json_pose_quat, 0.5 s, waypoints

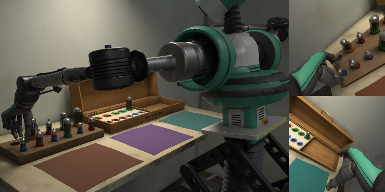R 459 -305 1039, 0 0 -100, 100 0 0, 96, tips 15 -12 123, 21 106 124, 4 106 125, -13 107 122, -28 104 102. L 516 544 864, 0 1 -100, -100 -5 0, 42, tips 15 -18 125, 24 -76 125, 6 -75 125, -10 -40 66, -21 -39 59. Base. Camera -399 932 1209, 66 -72 -21, -73 -68 2
{"right": {"position": [0.459, -0.305, 1.039], "rotation": [0.000, -0.707, -0.707, 0.000], "gripper": 0.096, "thumb": [0.015, -0.012, 0.123], "index": [0.021, 0.106, 0.124], "middle": [0.004, 0.106, 0.125], "ring": [-0.013, 0.107, 0.122], "little": [-0.028, 0.104, 0.102]}, "left": {"position": [0.516, 0.544, 0.864], "rotation": [0.004, -0.725, 0.688, 0.004], "gripper": 0.042, "thumb": [0.015, -0.018, 0.125], "index": [0.024, -0.076, 0.125], "middle": [0.006, -0.075, 0.125], "ring": [-0.010, -0.040, 0.066], "little": [-0.021, -0.039, 0.059]}, "base": [0.000, 0.000, 0.000]}

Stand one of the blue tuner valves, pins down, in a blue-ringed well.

{"left": {"position": [0.515, 0.545, 0.844], "rotation": [0.004, -0.726, 0.688, 0.004]}}
